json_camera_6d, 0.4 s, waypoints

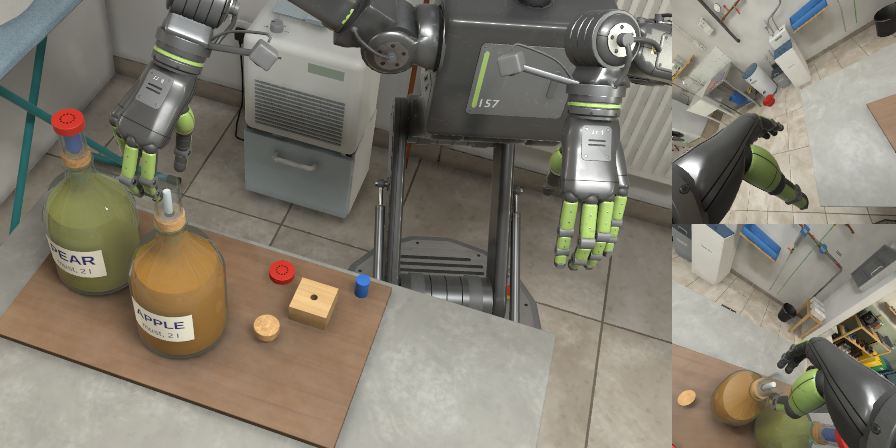R -209 -59 972, -8 66 75, -51 62 -60, 39, tips 15 19 124, 24 74 125, 6 74 125, -10 41 64, -21 39 59. L 272 -2 974, -7 66 75, 1 -75 66, 96, tips 15 12 123, 21 -106 124, 4 -106 125, -13 -107 122, -28 -104 102. Camera 1033, 7 -66 -75
{"right": {"position": [-0.209, -0.059, 0.972], "rotation": [0.855, 0.432, -0.287, -0.513, 0.618, -0.596], "gripper": 0.039, "thumb": [0.015, 0.019, 0.124], "index": [0.024, 0.074, 0.125], "middle": [0.006, 0.074, 0.125], "ring": [-0.010, 0.041, 0.064], "little": [-0.021, 0.039, 0.059]}, "left": {"position": [0.272, -0.002, 0.974], "rotation": [-0.998, -0.051, -0.046, 0.008, -0.749, 0.663], "gripper": 0.096, "thumb": [0.015, 0.012, 0.123], "index": [0.021, -0.106, 0.124], "middle": [0.004, -0.106, 0.125], "ring": [-0.013, -0.107, 0.122], "little": [-0.028, -0.104, 0.102]}}

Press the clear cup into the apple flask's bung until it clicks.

{"right": {"position": [-0.210, -0.063, 0.969], "rotation": [0.855, 0.429, -0.291, -0.513, 0.614, -0.600], "gripper": 0.039, "thumb": [0.015, 0.019, 0.124], "index": [0.024, 0.074, 0.126], "middle": [0.006, 0.074, 0.125], "ring": [-0.010, 0.041, 0.066], "little": [-0.021, 0.039, 0.059]}, "left": {"position": [0.271, -0.002, 0.974], "rotation": [-0.998, -0.050, -0.045, 0.008, -0.749, 0.662], "gripper": 0.096, "thumb": [0.015, 0.012, 0.123], "index": [0.021, -0.106, 0.124], "middle": [0.004, -0.106, 0.125], "ring": [-0.013, -0.107, 0.122], "little": [-0.028, -0.104, 0.102]}}
